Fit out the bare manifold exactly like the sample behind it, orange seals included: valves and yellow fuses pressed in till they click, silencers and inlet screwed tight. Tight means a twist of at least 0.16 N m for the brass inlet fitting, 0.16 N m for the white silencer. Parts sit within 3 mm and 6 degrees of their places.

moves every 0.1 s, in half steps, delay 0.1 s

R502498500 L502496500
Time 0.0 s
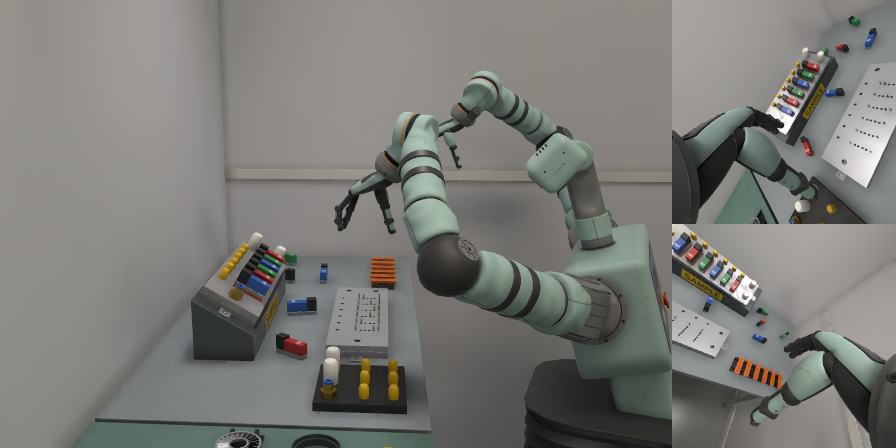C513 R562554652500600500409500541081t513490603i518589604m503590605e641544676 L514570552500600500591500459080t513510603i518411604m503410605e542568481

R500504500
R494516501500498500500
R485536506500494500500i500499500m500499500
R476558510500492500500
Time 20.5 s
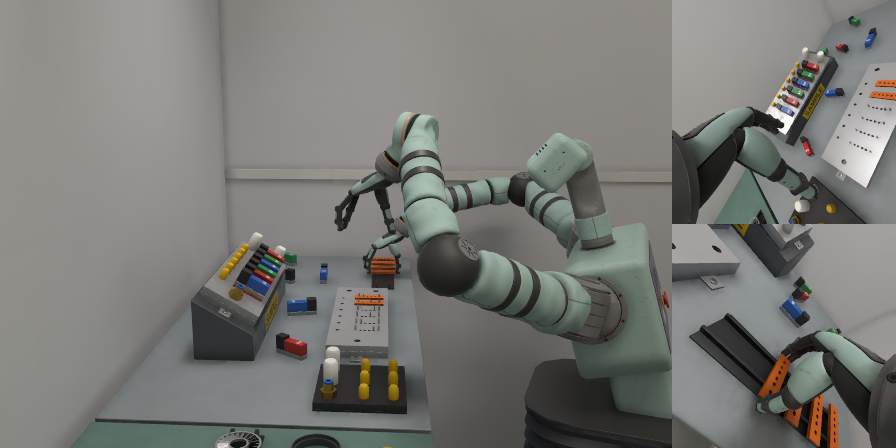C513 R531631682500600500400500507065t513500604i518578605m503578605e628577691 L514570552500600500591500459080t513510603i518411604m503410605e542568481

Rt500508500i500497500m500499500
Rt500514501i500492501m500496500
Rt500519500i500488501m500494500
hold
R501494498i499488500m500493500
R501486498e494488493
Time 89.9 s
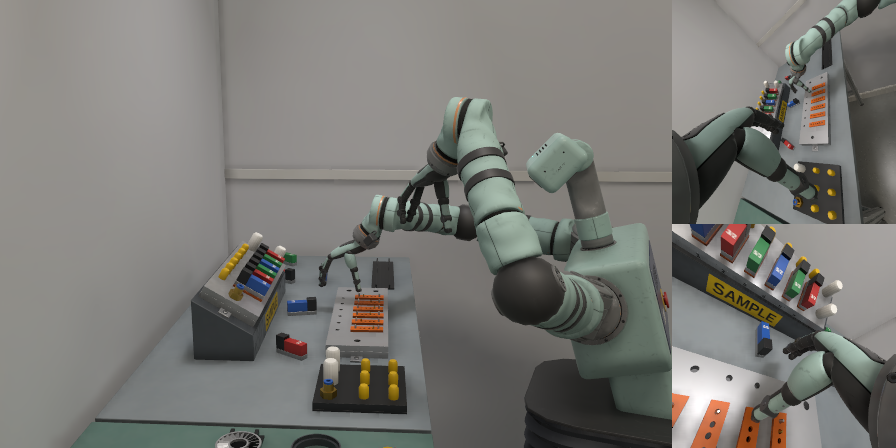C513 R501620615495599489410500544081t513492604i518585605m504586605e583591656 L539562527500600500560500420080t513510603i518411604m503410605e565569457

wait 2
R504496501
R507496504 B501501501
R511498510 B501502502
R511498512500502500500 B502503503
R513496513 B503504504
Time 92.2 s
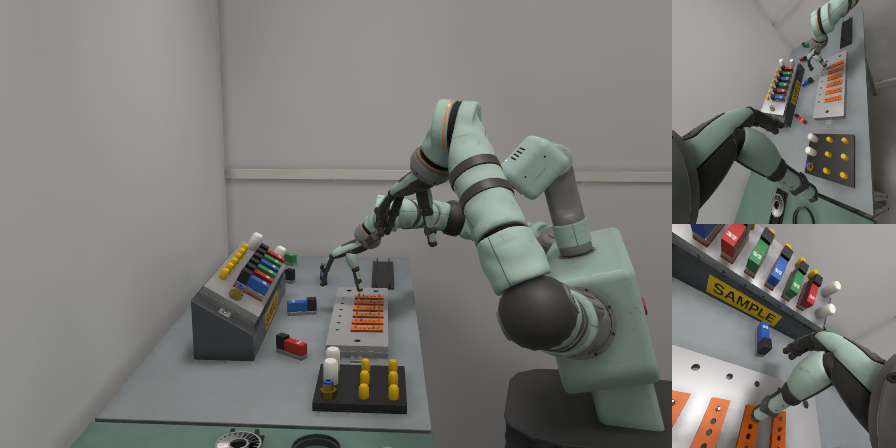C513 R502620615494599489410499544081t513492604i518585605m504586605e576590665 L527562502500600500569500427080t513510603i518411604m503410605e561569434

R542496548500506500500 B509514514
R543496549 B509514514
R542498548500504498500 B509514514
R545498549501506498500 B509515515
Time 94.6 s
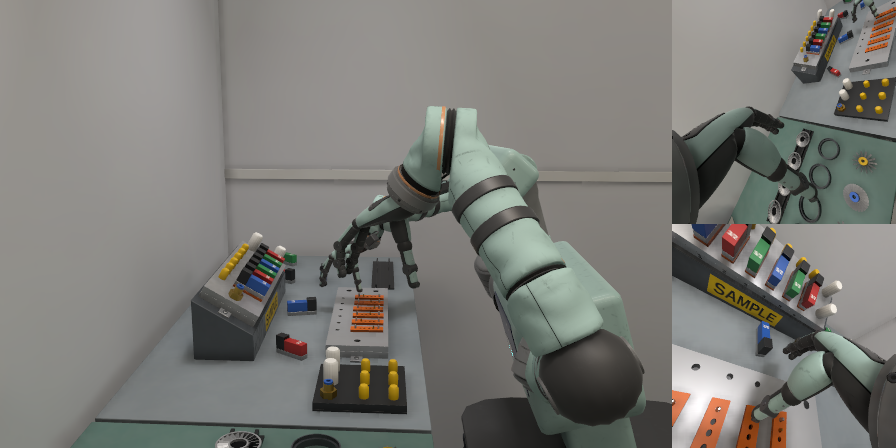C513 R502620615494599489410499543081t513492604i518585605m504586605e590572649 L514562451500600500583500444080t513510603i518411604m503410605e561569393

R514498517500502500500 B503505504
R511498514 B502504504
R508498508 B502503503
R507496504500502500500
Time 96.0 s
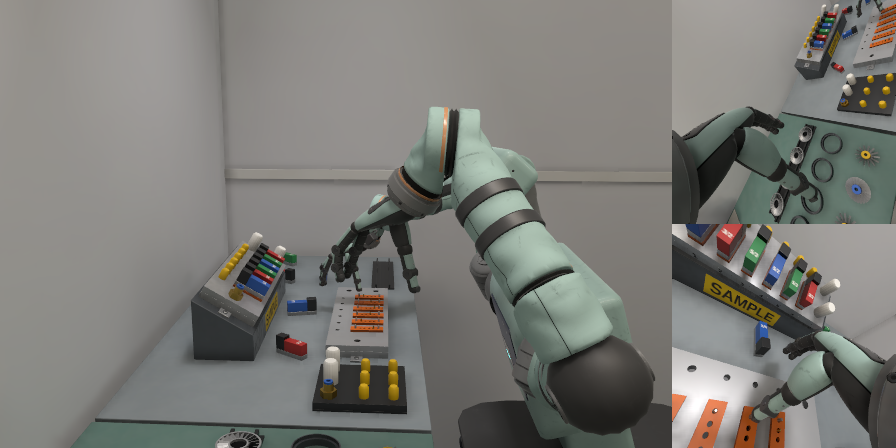C513 R501620617494599488411500545081t513492604i518585605m504586605e593570644 L513562447500600500584500446080t513510603i518411604m503410605e562569390

R480496571493518506500
R474498588493522506500
R471498602491524506500
R465498603492526508500
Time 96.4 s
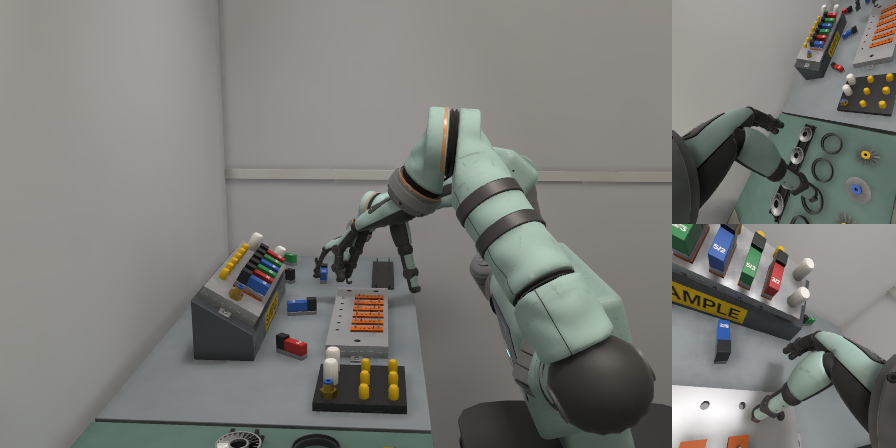C513 R496620633489598484418500557081t513492604i518585605m504586605e593569644 L513562447500600500584500446080t513510603i518411604m503410605e562569390

R460498600492528510500
R448498593492530510500
R435498581492530510500
R422498568493530512500
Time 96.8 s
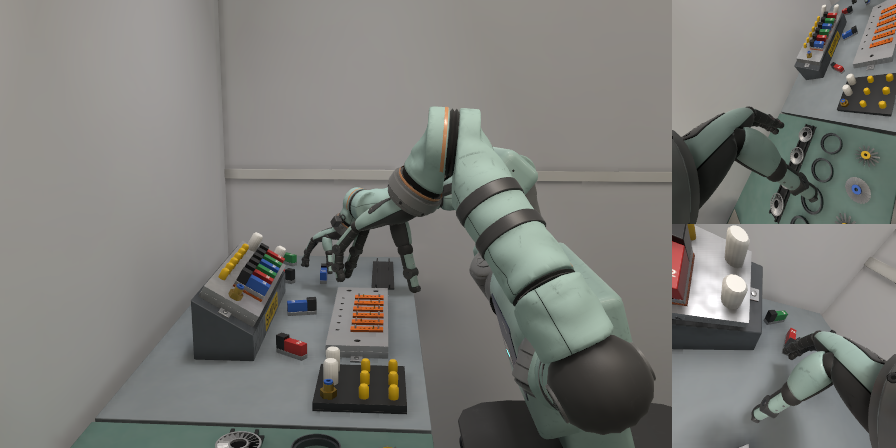C513 R485620654479596479431501573081t513492604i518585605m504586605e587573646 L513562447500600500584500446080t513510603i518411604m503410605e562569390

R411498556495528512500
R403498544495528512500
R401498534495528514500e396546486
R406498529497526513500e397536475
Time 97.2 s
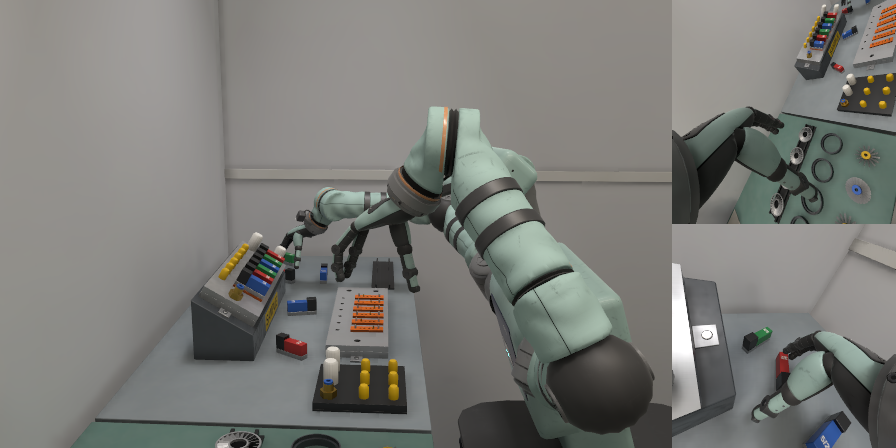C513 R462620667466592479450502587081t513492604i518585605m504586605e563586646 L513562447500600500584500446080t513510603i518411604m503410605e562569390

R413498525498524511500
R427502520500520510500
R444502513500516510500
R463504509499512506500
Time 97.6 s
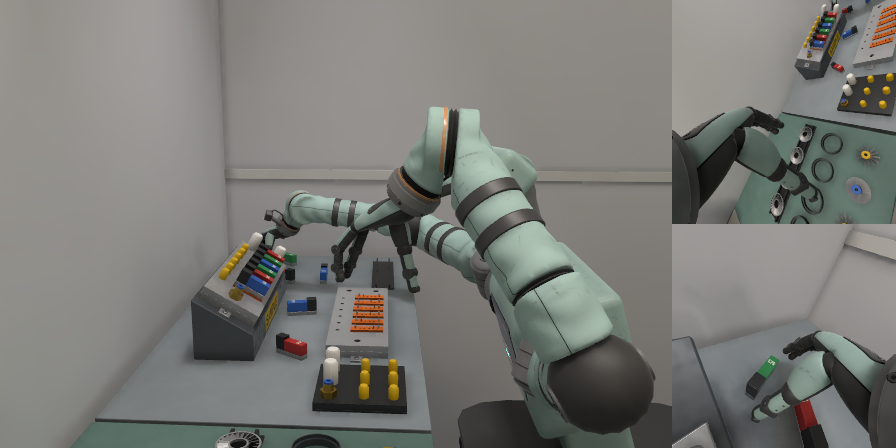C513 R446621672459589482462501592081t513492604i518585605m504586605e548591641 L513562447500600500584500446080t513510603i518411604m503410605e562569390

R478504503501508504500
hold
R500498498
hold
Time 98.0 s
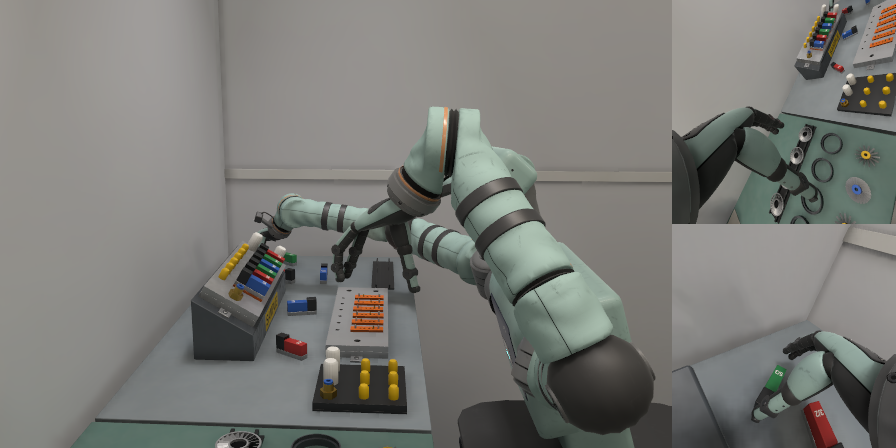C513 R442622673456588484466500594081t513492604i518585605m504586605e541593637 L513562447500600500584500446080t513510603i518411604m503410605e562569390

hold
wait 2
R501496496
hold
hold
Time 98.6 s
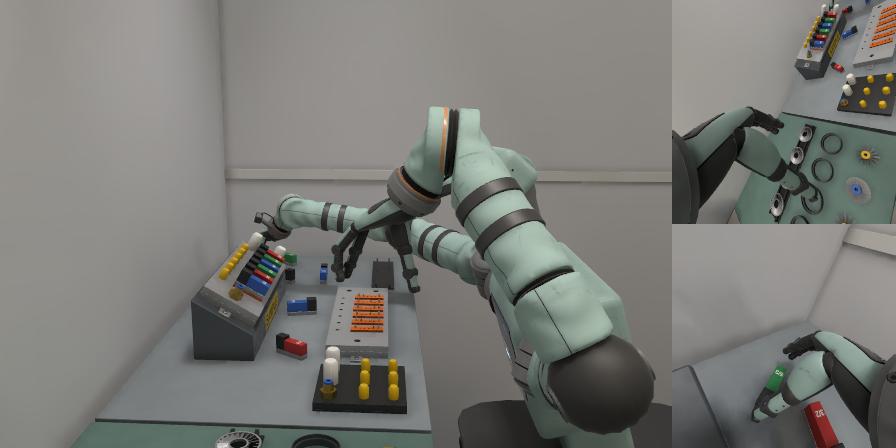C513 R442622673456588484466500594081t513492604i518585605m504586605e541593637 L513562447500600500584500446080t513510603i518411604m503410605e562569390

R503496497
hold
hold
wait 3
R503506497500502502500
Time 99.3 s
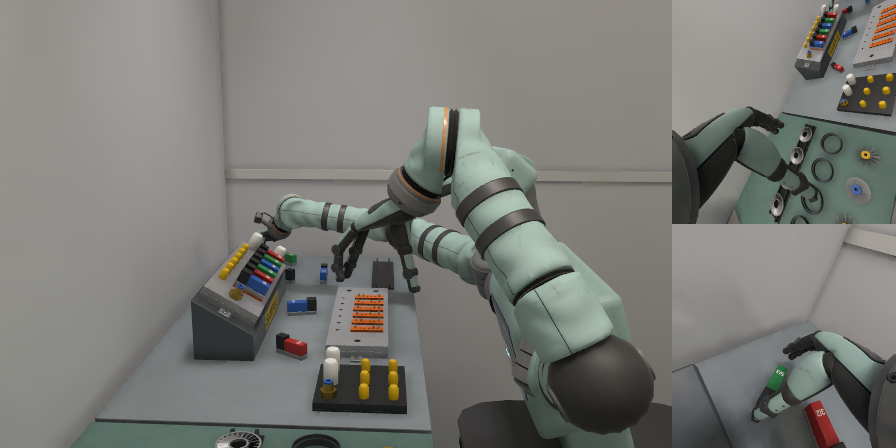C513 R442622673456588484466500594081t513492604i518585605m504586605e541593637 L513562447500600500584500446080t513510603i518411604m503410605e562569390

R503516497500504502500
R504522499500504500500
R503526497t500504500i500496500m500497500
R501524498t500506500i500494500m500495500
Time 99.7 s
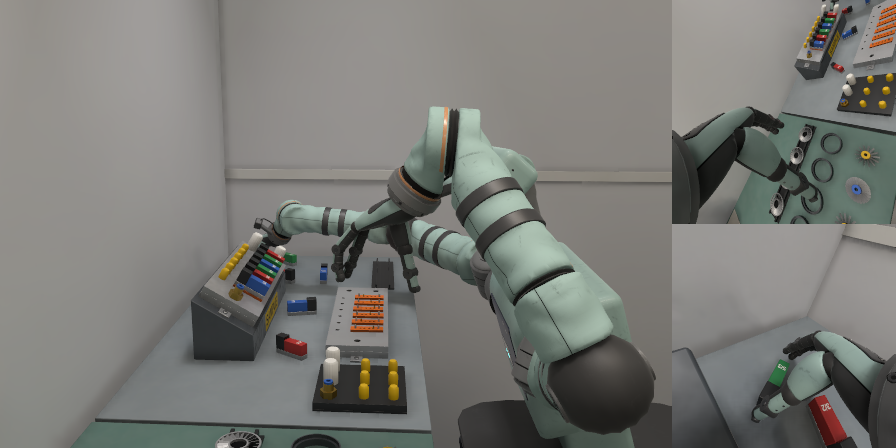C513 R442626672455588485468500595081t513493604i518585605m504586605e542594637 L513562447500600500584500446080t513510603i518411604m503410605e562569390

R502516500t500506500i500494500
R504506499t500505500i500495500m500495500
Rt500505500i500494500m500495500
Rt500506500i500498500m500495500
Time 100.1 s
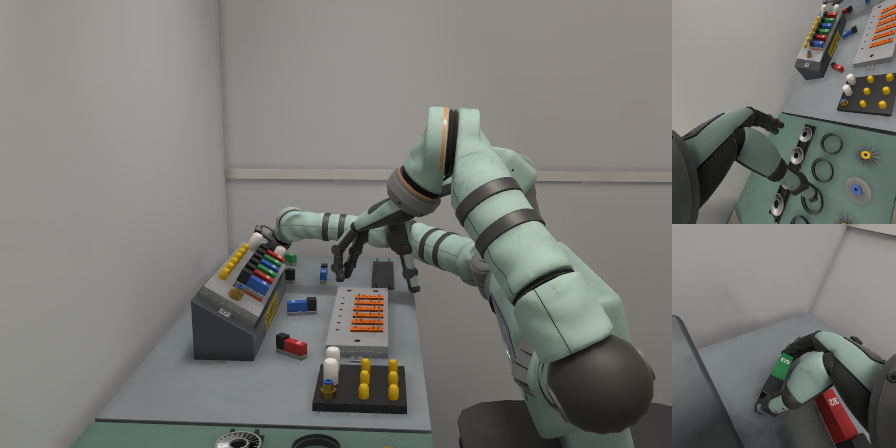C513 R442630672455588485468500595067t513500604i518578605m504580605e542596638 L513562447500600500584500446080t513510603i518411604m503410605e562569390

Rt500501500m500495500
Rt500508501i500494501m500498500
Rt501526499i500482500m500492500
Rt503542492i499472497m500487498
Rt503547489i499469495m500485498
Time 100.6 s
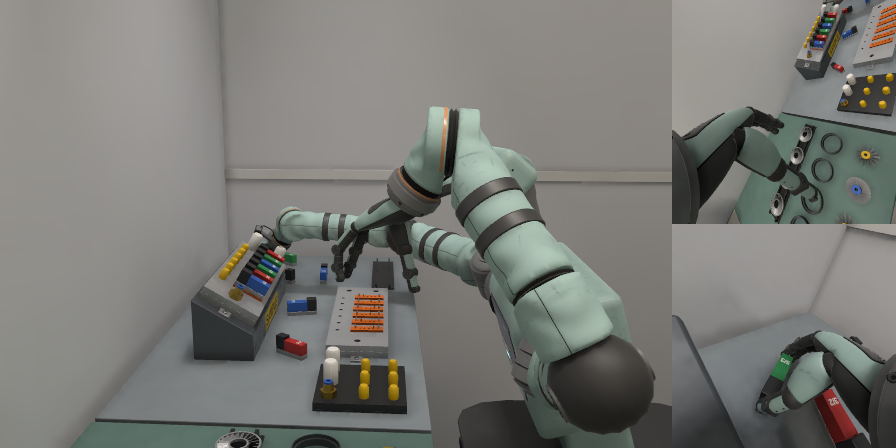C513 R442630672455588485468500595063t513502605i518576605m504577605e542596638 L513562447500600500584500446080t513510603i518411604m503410605e562569390

Rm500484498
Ri500468495
hold
R502486500
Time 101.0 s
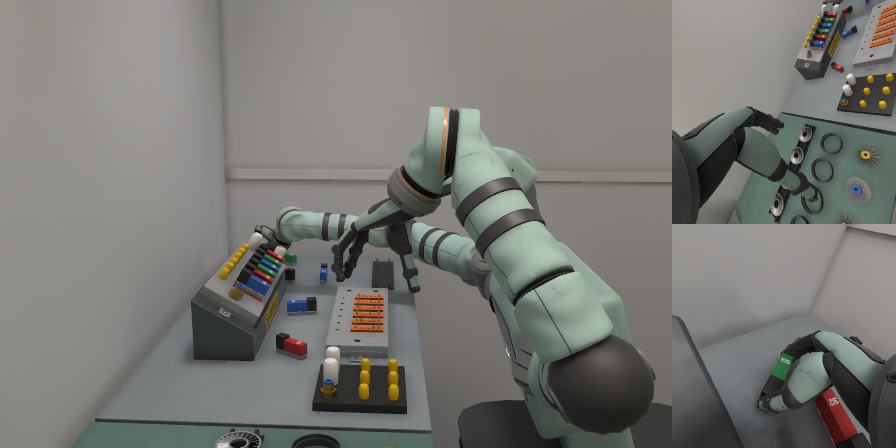C513 R442630672455588485468500595062t512503605i518577605m503577605e542596638 L513562447500600500584500446080t513510603i518411604m503410605e562569390

R506474499
R521464493501492498500
R538460487501484496500
R558458484503476493500
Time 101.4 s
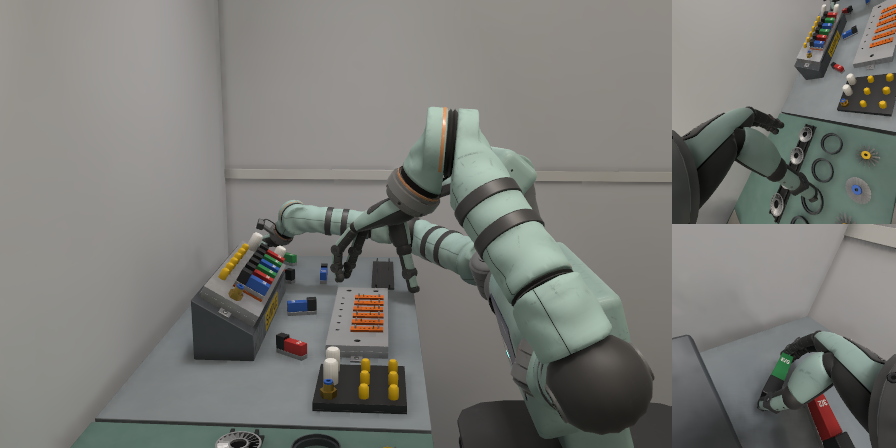C513 R444625672457589484465499594062t512503605i518577605m504578605e544594639 L513562447500600500584500446080t513510603i518411604m503410605e562569390

R571456479504468493500
R578464475504464491500
R578472475504464491500
R578480475504464491500t505545489
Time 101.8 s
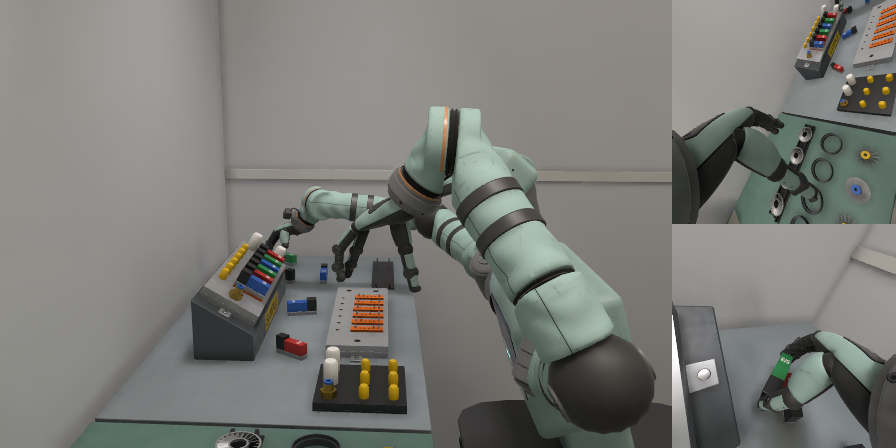C513 R462617666468592478441498581062t512503605i518577605m504578605e564586647 L513562447500600500584500446080t513510603i518411604m503410605e562569390

R578488475504462491500
R577492471504462493500
R574494466506464492500
R568492459506464492500
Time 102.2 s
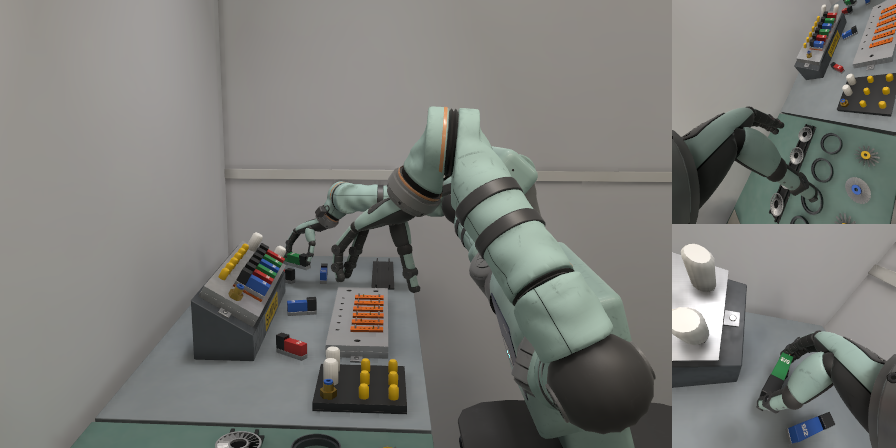C513 R476616661477594476424498565062t513503605i518577605m504577605e577579648 L513562447500600500584500446080t513510603i518411604m503410605e562569390

R561492453506464492500
R555492446507464494500e541480490
R549492439507462494500
R543492432507462494500
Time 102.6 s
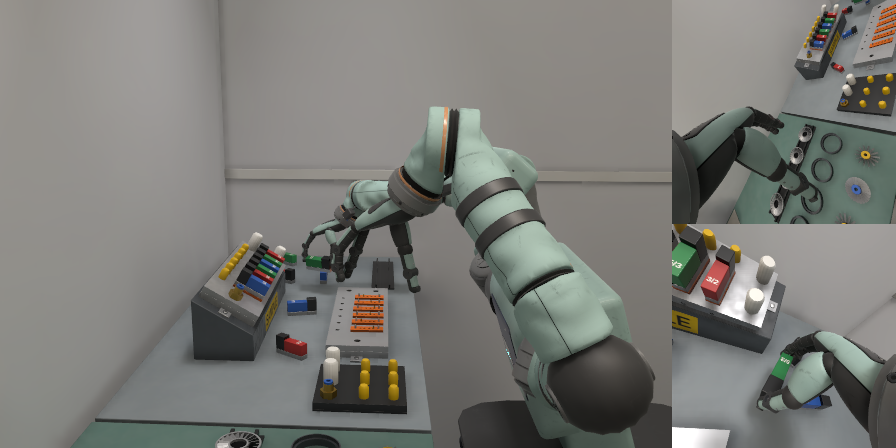C513 R490615649489597478408499539062t513503605i518577605m504577605e591571645 L513562447500600500584500446080t513510603i518411604m503410605e561569390

R541490429507464496500
R537488423507464496500
R535488422509464496500
R533490422510464498500
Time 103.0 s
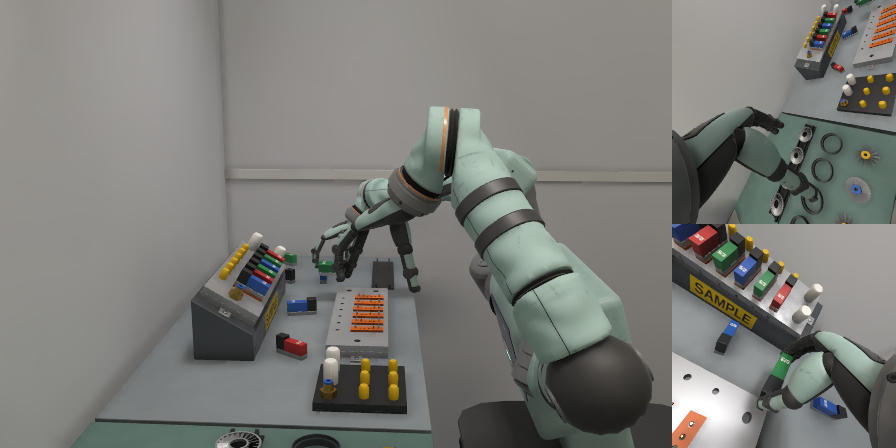C513 R499614633497599483401499513062t513503605i518577605m504577605e597568642 L513562447500600500584500446080t513510603i518411604m503410605e561569390

R532490420508464498500
R534490420508462498500
R534490420508462500500
R534488420509464502500
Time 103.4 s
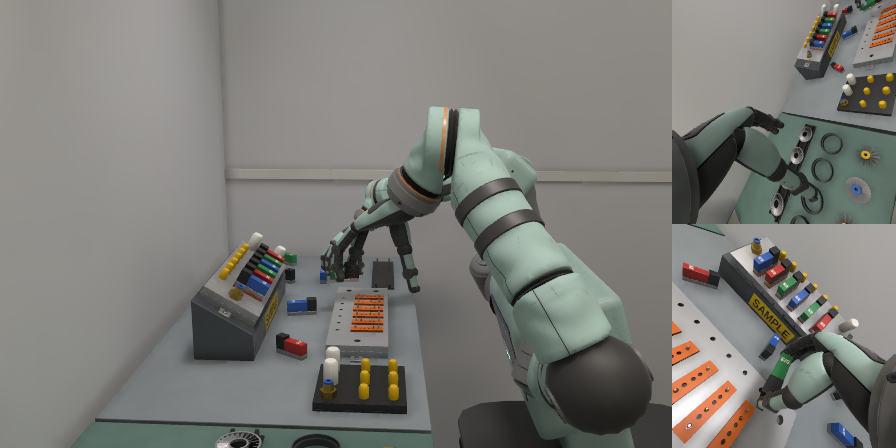C513 R506612616501600490401500486062t513503605i518577605m504577605e600567641 L513562447500600500584500446080t513510603i518411604m503410605e561569390

R534488420509464502500
R533490422507464503500
R532492427506466501500e486510510
R528492438506472501500e484512510
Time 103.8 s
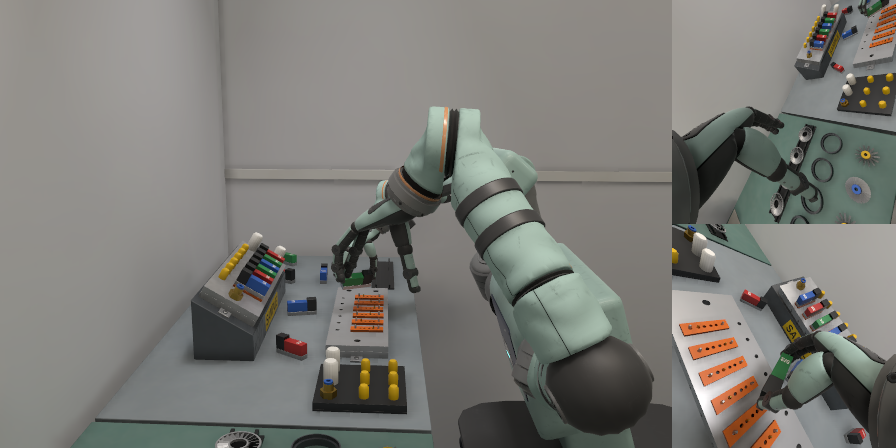C513 R513611599501600497408500461062t513503605i518577605m504577605e600568642 L513562447500600500584500446080t513510603i518411604m503410605e561569390

R523492449505478503500e485508508
R516494465502484501500
R511494479500488500500
R507496488
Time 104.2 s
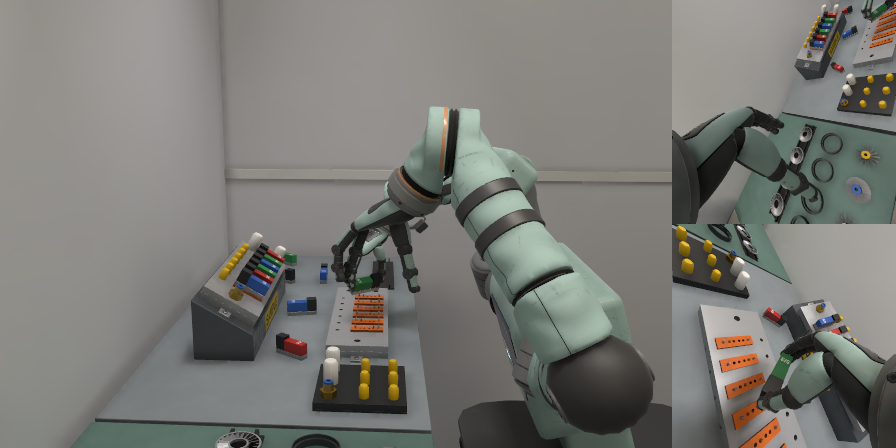C513 R516610592500600500413500450062t513503605i518577605m504577605e598568643 L513562447500600500584500446080t513510603i518411604m503410605e562569390

hold
hold
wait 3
R500498502
hold
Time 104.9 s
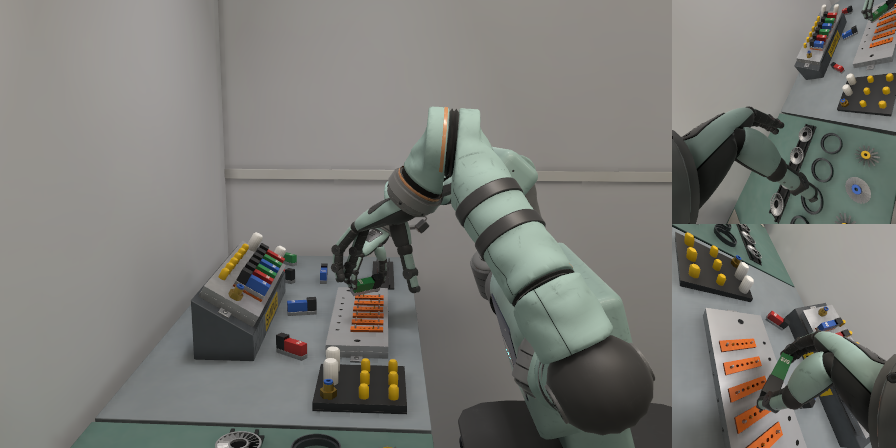C513 R516610591500600500414500449062t513503605i518577605m504577605e598569643 L513562447500600500584500446080t513510603i518411604m503410605e562569390

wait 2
L502498500
hold
R502498500e497492503 Le510492498
Re495484503 L502498500e518484496
R504498501e493480506 Le523480494
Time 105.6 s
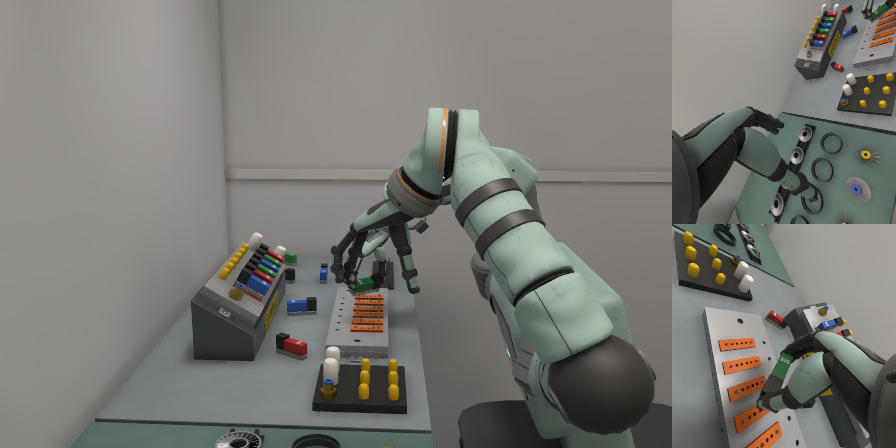C513 R516610591500600500414500449062t513503605i518577605m504577605e598568643 L513562447500600500584500446080t513510603i518411604m503410605e562569390

Re491478506 Le523478494
Re491476506 L502500500e527474494
R500500500e489474507 Le530470495
Re489472507 Le530466495
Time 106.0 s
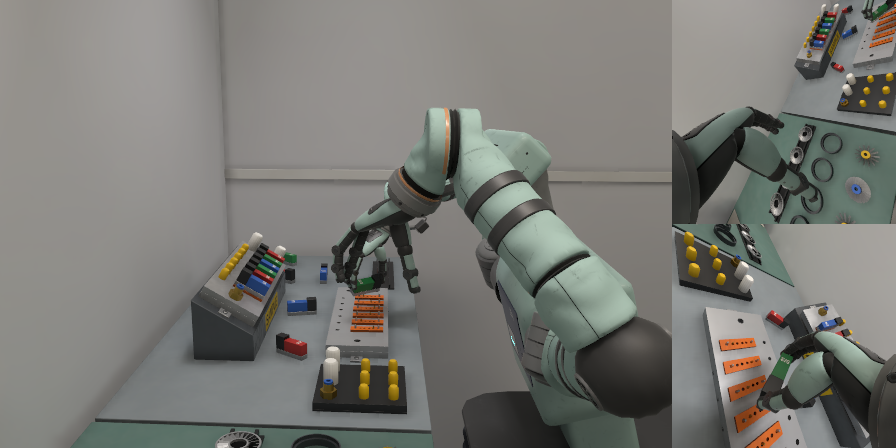C513 R516610591500600500414500449062t513503605i518577605m504577605e597561644 L513563447500600500584500446080t513510603i518411604m503410605e570562388

Re489470507 Le532462495
Re487470507 Le530460495
Re487470507 Le528458495
Re487472507 Le526458496
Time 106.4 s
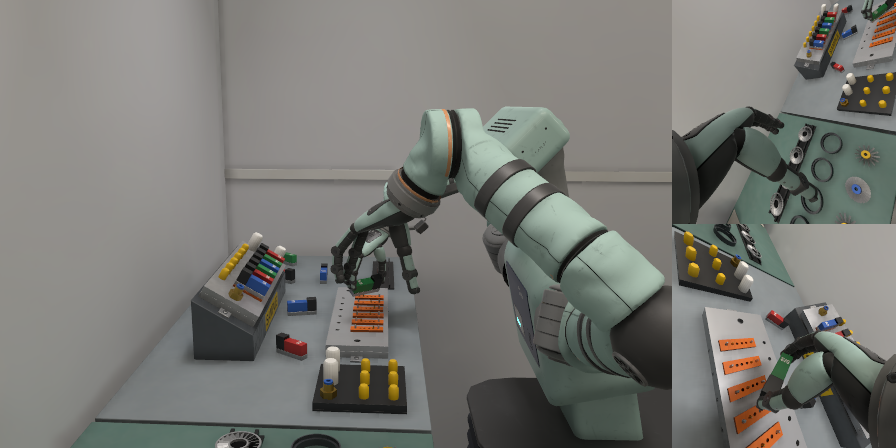C513 R516610591500600500414500449062t513503605i518577605m504577605e595554646 L513563447500600500584500446080t513510603i518411604m503410605e577553387

Re487474507 Le524456496
Re487474507 Le522456497
Re487474505 Le522454497
Re487476505 Le520454497
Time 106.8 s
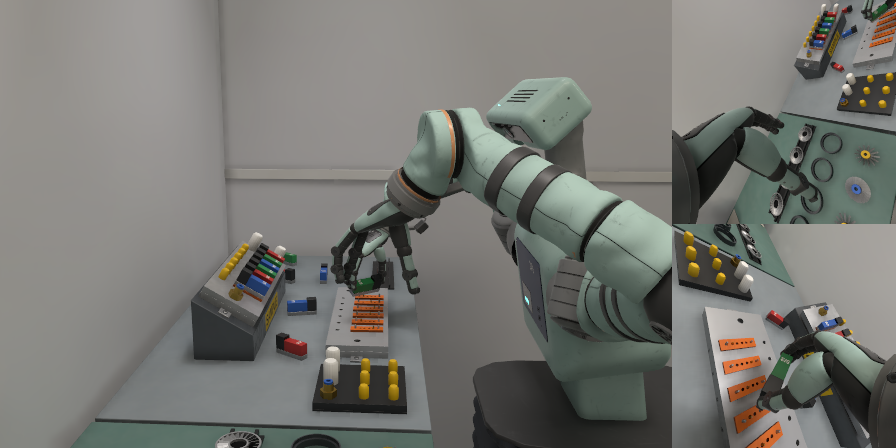C513 R516610591500600499414500449062t513503605i518577605m504577605e592548647 L513563447500600500584500446080t513510603i518411604m503410605e582544386

R504496499e489478505 Le516454498
Re488478503 Le514454499
Re488478503 Le512456499
Re488480503 L502496501e510458498
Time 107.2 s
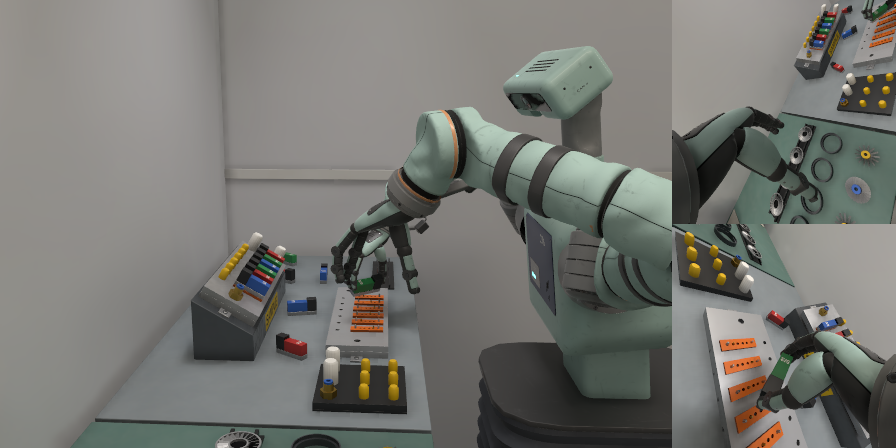C513 R516610591500600500414500449062t513503605i518577605m504577605e591545648 L513563447500600500584500446080t513510603i518411604m503410605e585536386

Re490482500 Le508458498
Re492482500 L504496499e506462499
R502496500e494486499 Le504470499
R502494500e494490499 Le502474500
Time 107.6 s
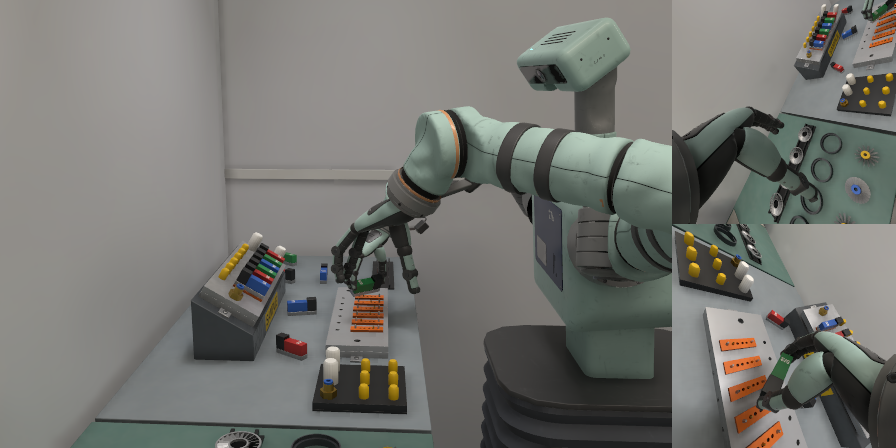C513 R516610591500600500414500449062t513503605i518577605m504577605e588540648 L513562447500600500584500446080t513510603i518411604m503410605e587526386

Re496490501 Le500478500
R502496500500500502500e496492499 Le500482500
Re500494502
R502494500 L504494501
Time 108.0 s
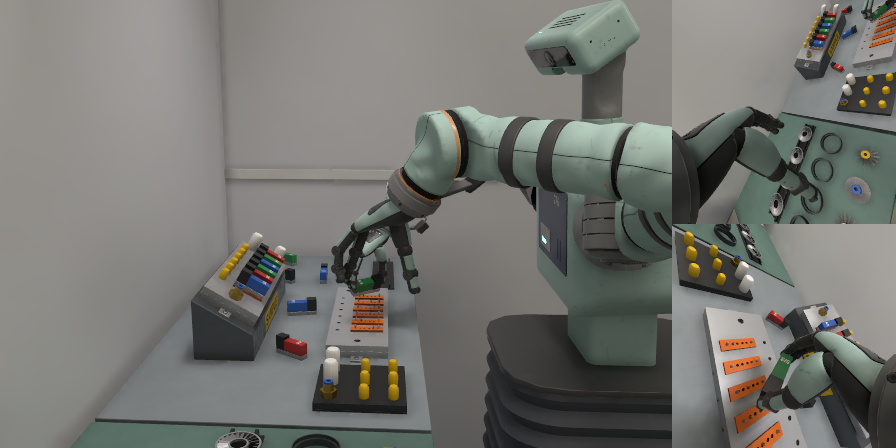C513 R516610591500600500414500449062t513503605i518577605m504577605e588538648 L513563447500600500584500446080t513510603i518411604m503410605e588522386

hold
L502496500
hold
hold
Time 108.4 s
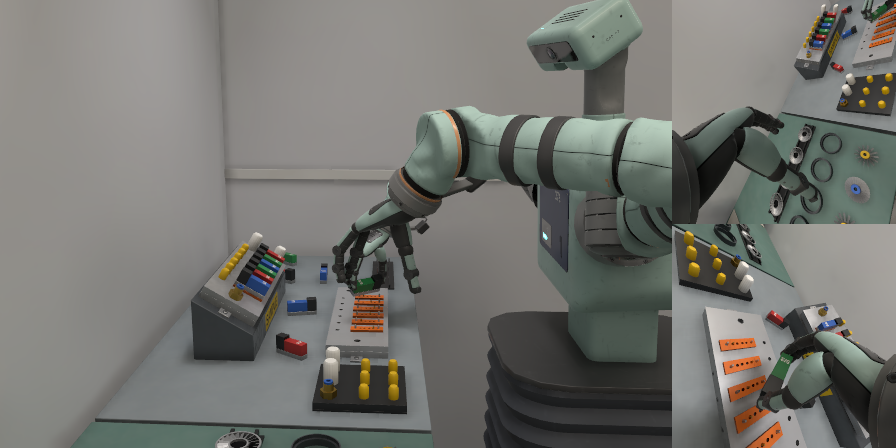C513 R516610591500600500414500449062t513503605i518577605m504577605e587538648 L513562447500600500584500446080t513510603i518411604m503410605e588521386

hold
R504496501502466500500
R504496501502432500500
R500496502500416500500
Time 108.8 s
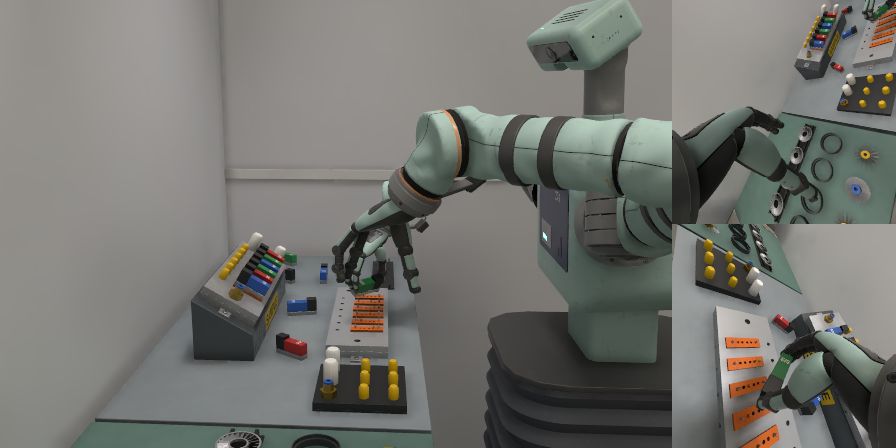C513 R517610591500600501424501435062t513503605i518577605m504577605e587538648 L513562447500600500584500446080t513510603i518411604m503410605e588521386

R498496500500404500500
R499494496498394500500
R501494496498390499500
R501494498500388498500e421534470
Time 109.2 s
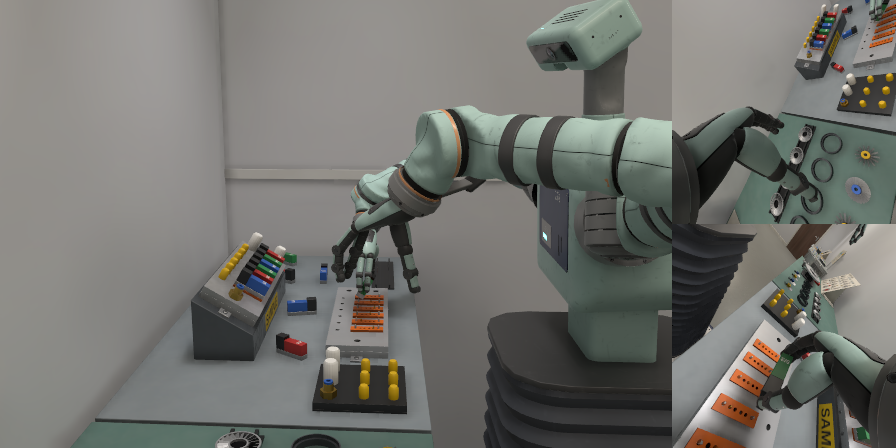C513 R516610591500600500499500400062t513503605i518577605m504577605e576546645 L513562447500600500584500446080t513510603i518411604m503410605e588521386

R501494498500390500500
R501496498500390500500
R502498500502390500500
R502498500504404499500
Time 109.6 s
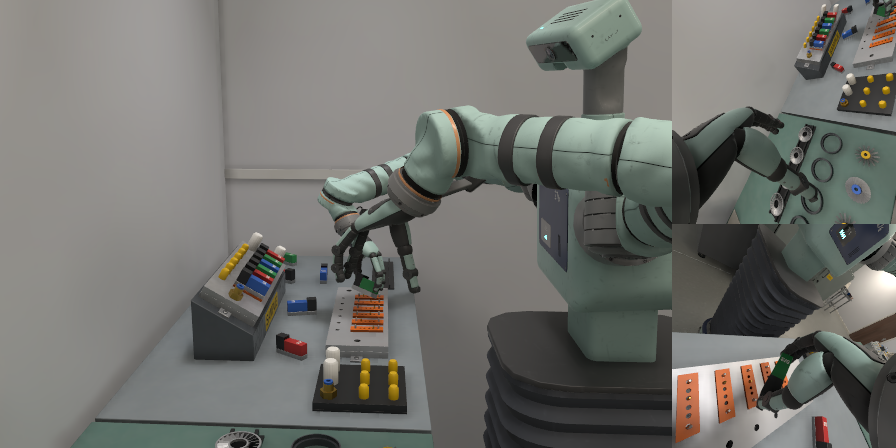C513 R516610591500600499566500424062t513503605i518577605m504577605e564550639 L513562447500600500584500446080t513510603i518411604m503410605e588521386

R500500498509440494500
R501504498517470492500
R501510498520478491500
R501512498522478491500
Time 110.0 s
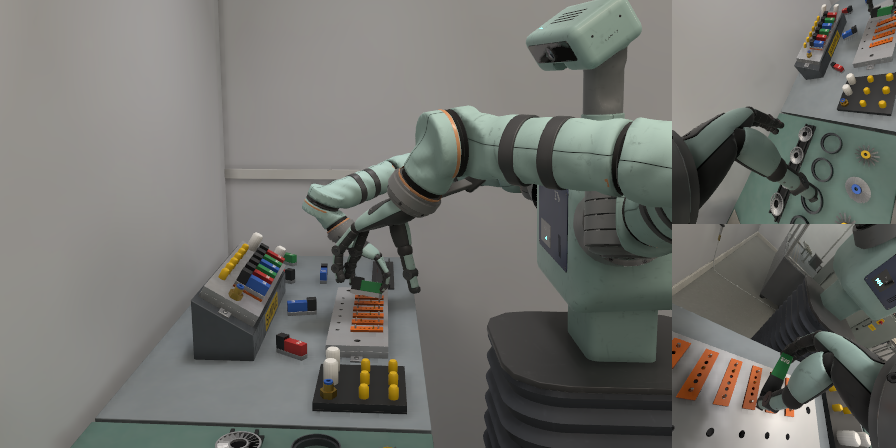C513 R516612591504599510591500459062t513503605i518577605m504577605e552551630 L513562447500600500584500446080t513510603i518411604m503410605e588521386

R501512498524478490500
R501512498525476492500
R501512498525476494500
R503512497523478494500
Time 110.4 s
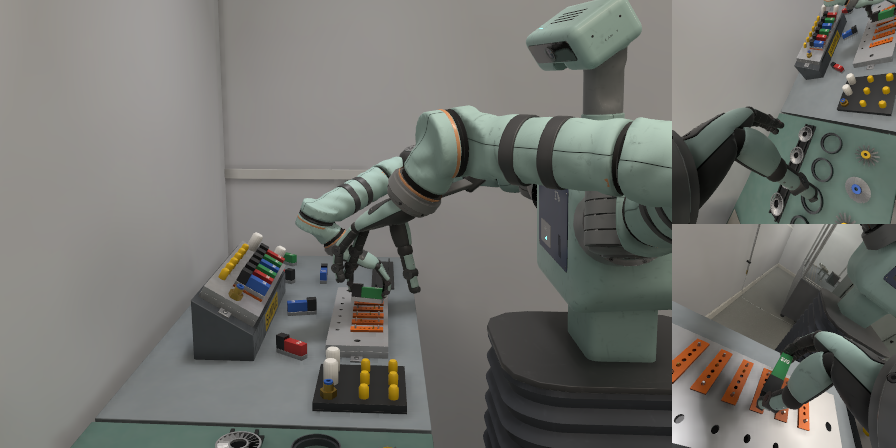C513 R516615591507595529597500476062t513503605i518577605m504577605e544551622 L513562447500600500584500446080t513510603i518411604m503410605e588521386

R503512497523478494500
R503510497524478496500
R503506497518484498500
R504504499510490500500
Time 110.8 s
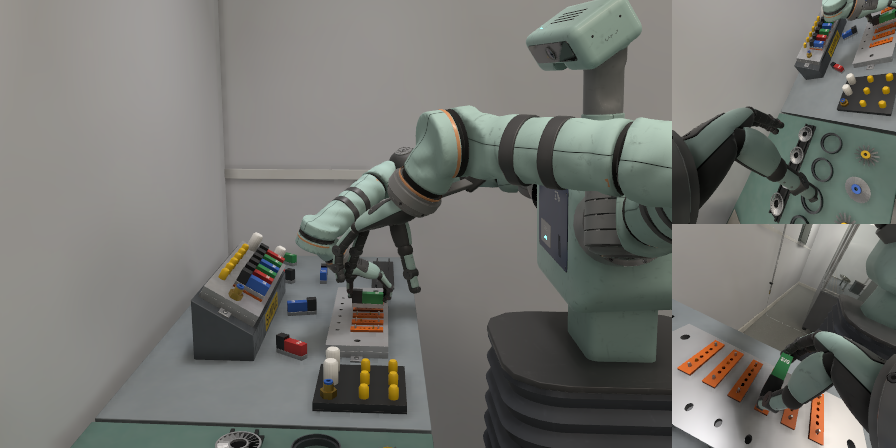C513 R516618591505590544599500490062t513503605i518577605m504577605e540551616 L513562447500600500584500446080t513510603i518411604m503410605e588521386

hold
hold
R502498501500500500500
Rt503544489i498468495m501483498
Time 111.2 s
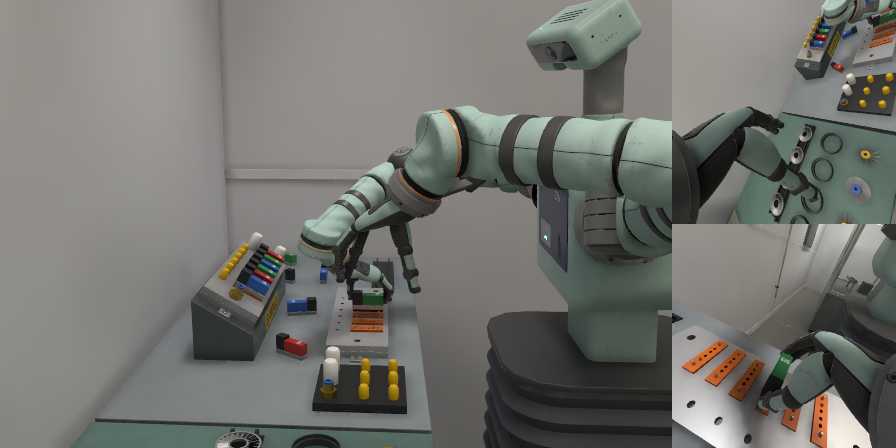C513 R516618591503588547600500493062t513503605i518577605m504577605e539551614 L513562447500600500584500446080t513510603i518411604m503410605e588521386

hold
hold
hold
R502496501
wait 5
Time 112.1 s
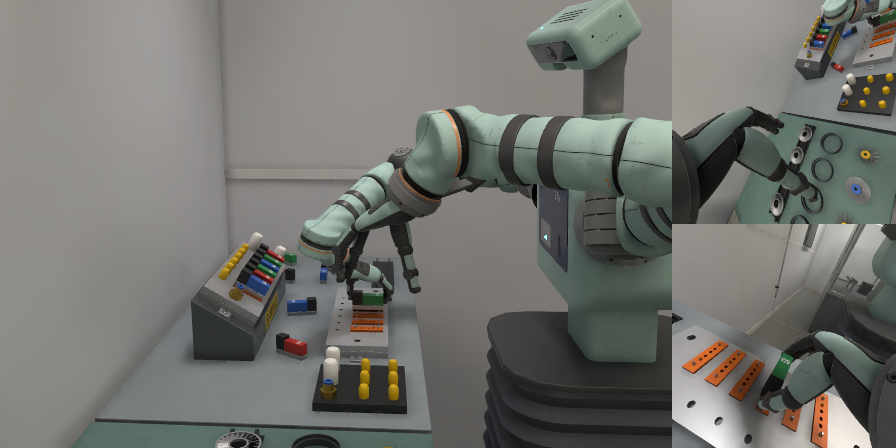C513 R516618591503588547600500493062t513503605i516577605m504577605e539551614 L513562447500600500584500446080t513510603i518411604m503410605e588521386

R502504501
R504510501
R502510501
R502508501
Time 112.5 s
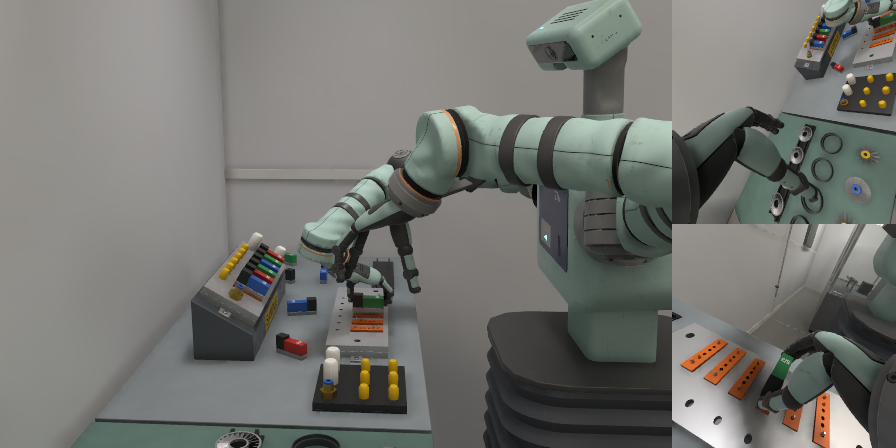C513 R517620591504588547600500493062t513503605i516577605m504577605e539553614 L513562447500600500584500446080t513510603i518411604m503410605e588521386

hold
hold
hold
R502502501
R502508501
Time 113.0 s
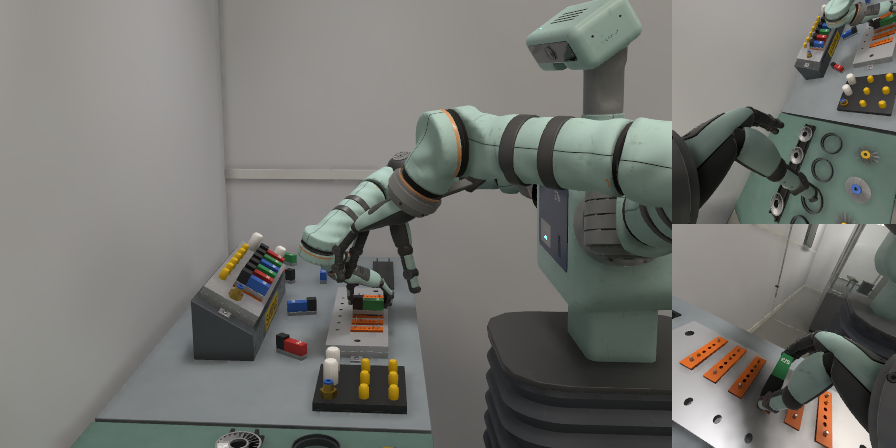C513 R517621591503588547600500493062t513503605i516577605m504577605e539553614 L513562447500600500584500446080t513510603i518411604m503410605e588521386

R502512501
R502514501t501544489i500468495
R502518501
R501520504t501545489m499485498
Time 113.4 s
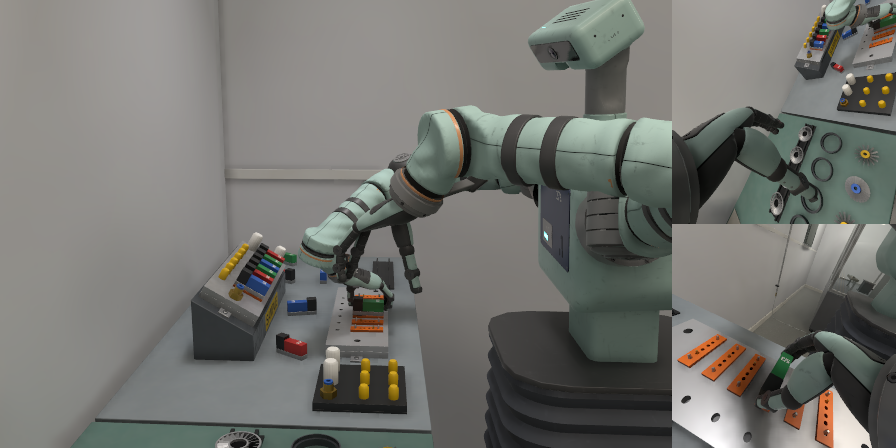C513 R517623591503588547600500493062t516503604i518576605m505577605e539555614 L514562446500600500584500446080t513510603i518411604m503410605e588521386

R501518506
hold
R503510505
R503500505
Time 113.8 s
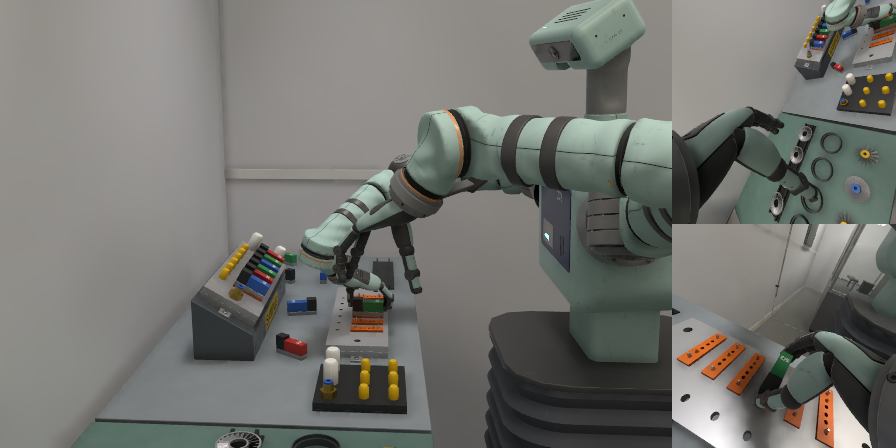C513 R517623591504588547600500493062t517503605i518576605m505577605e539555613 L513562446500600500584500446080t513510603i518411604m503410605e587521386

R501494506
R503490503
hold
hold
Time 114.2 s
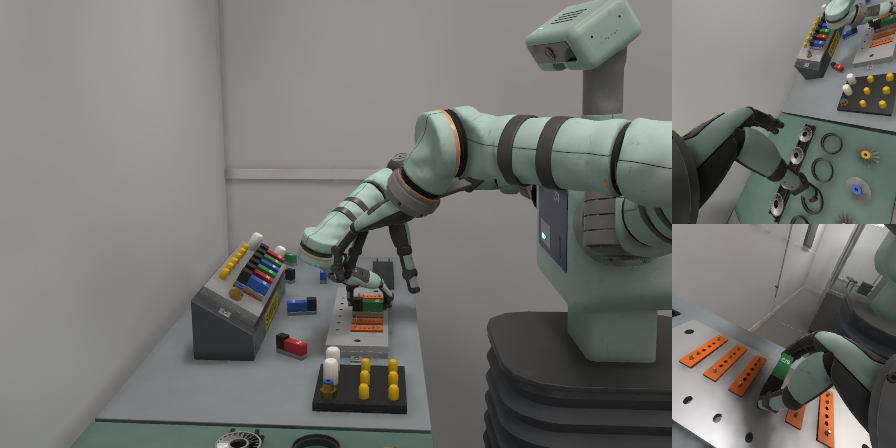C513 R517622591504588547600499493062t513503604i516577605m503577605e539554614 L513562447500600500584500446080t513510603i518411604m503410605e588521386

Rt503535494i500476498m501488499
R502492500500498500500t501512500i500492500m500496500
Rt500499500i500501500m500501500
Rt500499500i500501500m500501500
Rt500499500i500502500m500502500
